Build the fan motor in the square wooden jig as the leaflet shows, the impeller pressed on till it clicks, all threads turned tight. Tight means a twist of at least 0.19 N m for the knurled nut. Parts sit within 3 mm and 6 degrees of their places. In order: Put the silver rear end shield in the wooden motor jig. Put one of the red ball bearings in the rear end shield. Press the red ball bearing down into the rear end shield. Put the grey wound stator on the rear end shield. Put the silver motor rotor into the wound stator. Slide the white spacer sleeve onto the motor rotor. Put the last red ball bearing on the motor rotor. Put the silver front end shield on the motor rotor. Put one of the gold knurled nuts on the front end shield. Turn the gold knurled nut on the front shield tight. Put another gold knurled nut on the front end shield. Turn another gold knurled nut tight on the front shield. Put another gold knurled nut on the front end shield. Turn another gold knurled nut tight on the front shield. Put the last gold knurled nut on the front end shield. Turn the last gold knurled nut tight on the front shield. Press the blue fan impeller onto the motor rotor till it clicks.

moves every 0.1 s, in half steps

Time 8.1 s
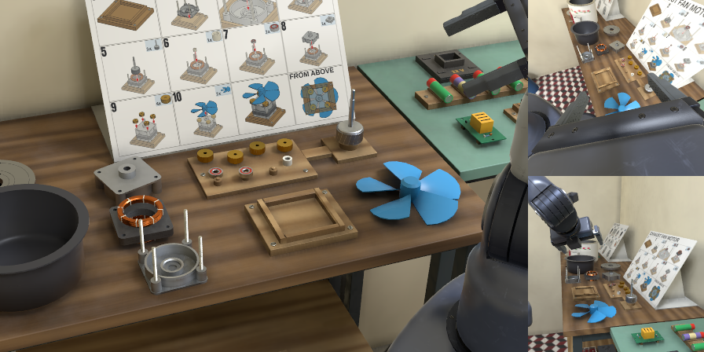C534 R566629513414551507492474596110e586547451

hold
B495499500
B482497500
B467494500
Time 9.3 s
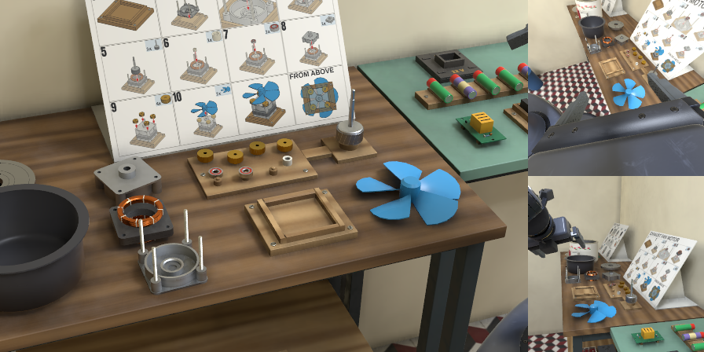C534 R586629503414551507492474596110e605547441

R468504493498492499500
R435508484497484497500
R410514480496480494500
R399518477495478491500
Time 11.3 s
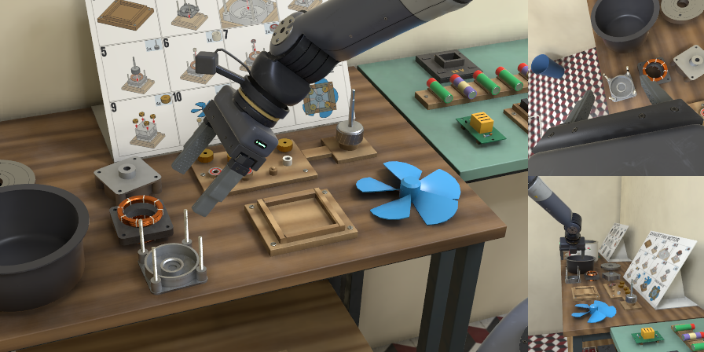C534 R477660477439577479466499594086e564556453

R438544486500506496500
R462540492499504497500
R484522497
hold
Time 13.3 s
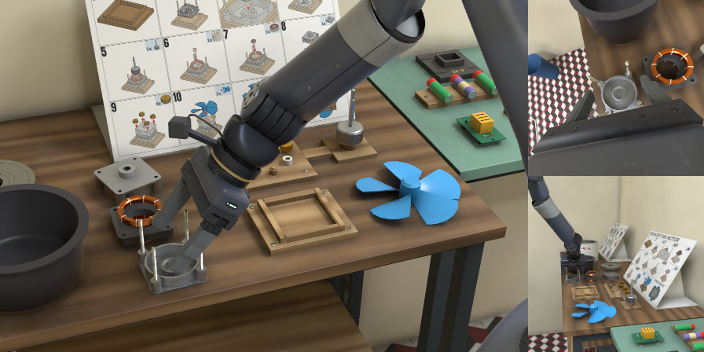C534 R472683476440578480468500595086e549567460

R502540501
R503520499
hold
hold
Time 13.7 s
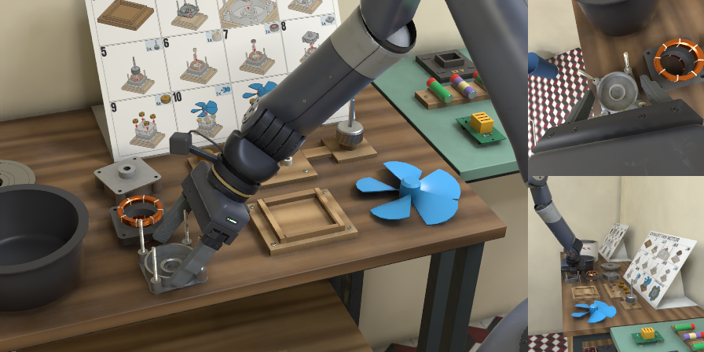C534 R472687476440578480468500595086e546570462

R501498498500502500460
R500498500500502500460
R502498501500500500460
R502498501500500500460
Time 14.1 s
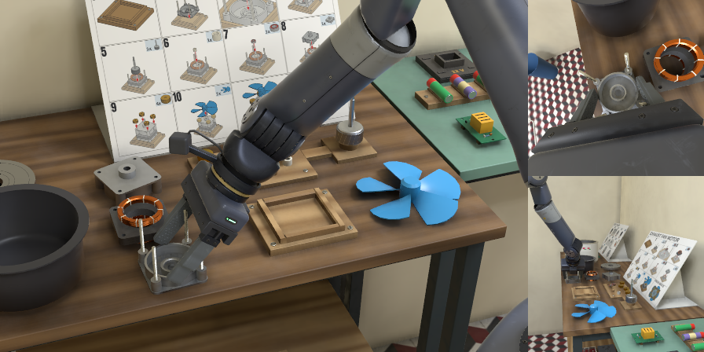C534 R472686476440578480469500595072e546570462

R503500499502500501490
R503500499502500501490
R503500499500500500490
hold
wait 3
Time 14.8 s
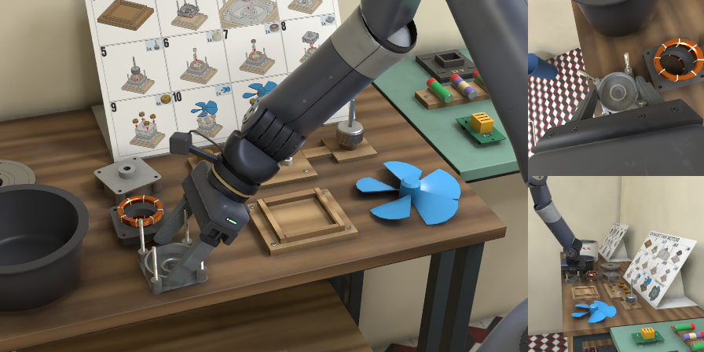C534 R472686476440578480469500595072e546570462

R513476506500498500500
R527452514
R552444530
R575456544
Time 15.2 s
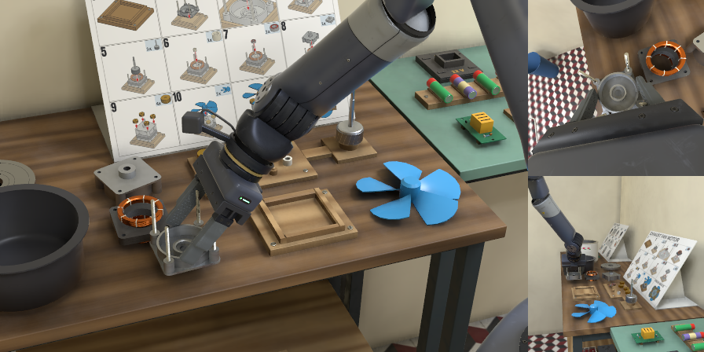C534 R478679479440578480468500595072e553565461

R588468552
R593478556
R595486557
R594494555500502500500
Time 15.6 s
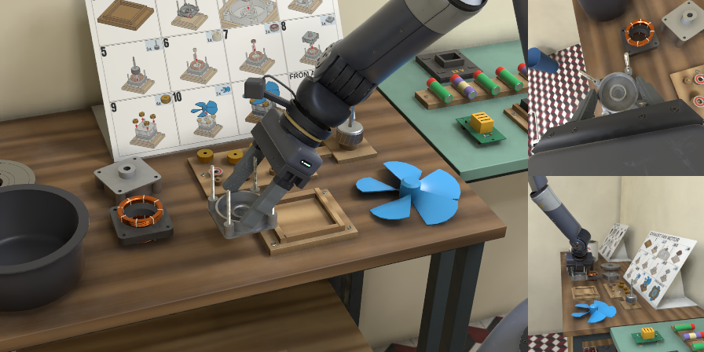C534 R497674491440577480468500595072e566560465

R588502552502506501500
R577510547501506498500
R558520537501506498500
R536526522
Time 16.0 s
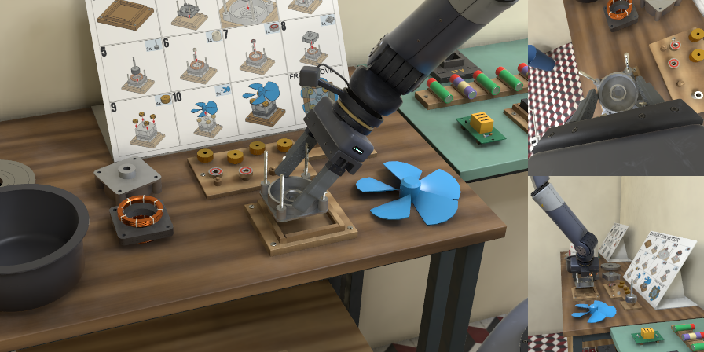C534 R514676501439578483472500596072e573560471

R517516510500502500500
R505504502
hold
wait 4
R501500498
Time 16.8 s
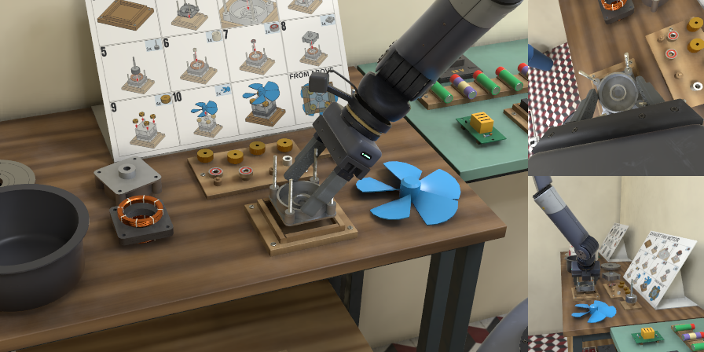C534 R516678503439578483473500596072e573561473

R497502497
R497506497
R499508497
R501510498
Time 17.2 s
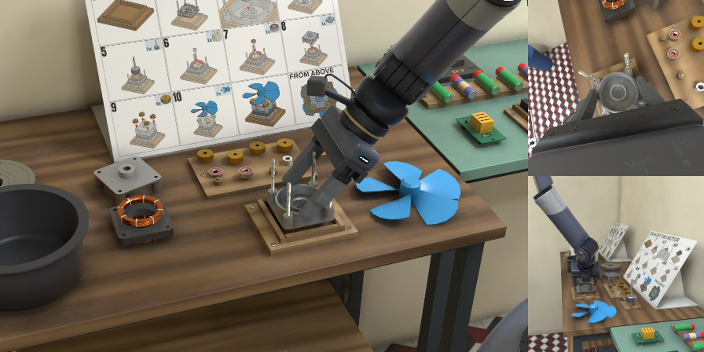C534 R515680502439578483473500596072e572562473

R503510499
R503510499
R500510500
R500508500
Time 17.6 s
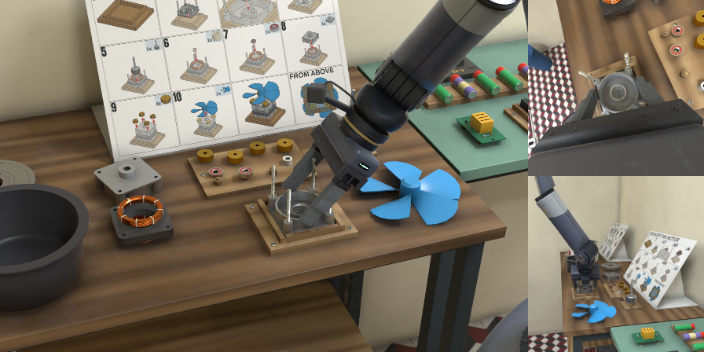C534 R515683502439578483473500596072e571564475

R503508499
R503504499
hold
hold
R501500498500500500511
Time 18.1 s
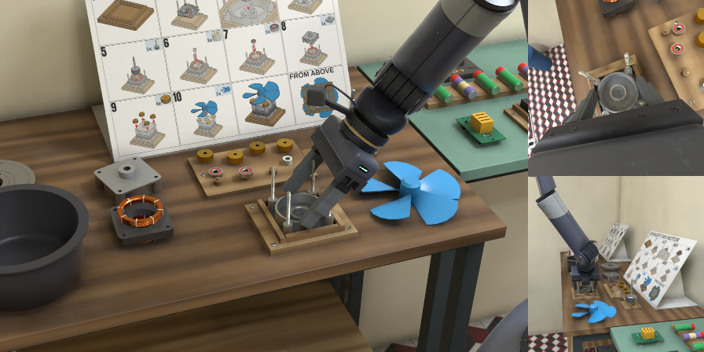C534 R515683502439577483473500596072e571564476

hold
hold
hold
R502498501
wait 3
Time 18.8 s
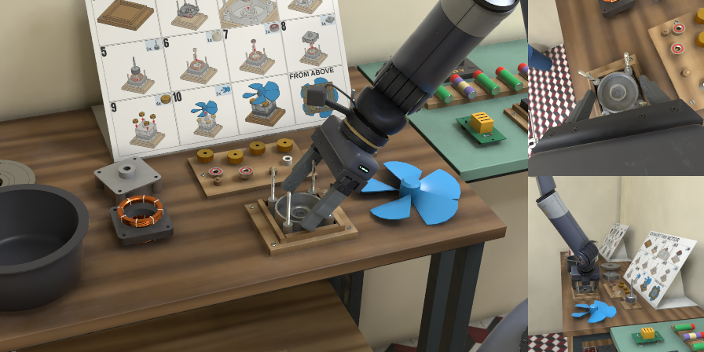C534 R515683502439577483473500596083e571564476

R500470500506494496500
R498440504512486492500
R488420512521476487500
R477418523528466482500
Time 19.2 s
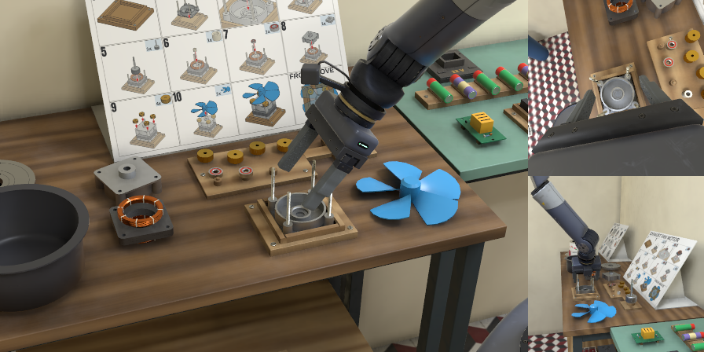C534 R514673504445582484463493593083e574558468

R459428539532458477500
R443448554532454473460
R435480563530450472460
R431508568528446471461
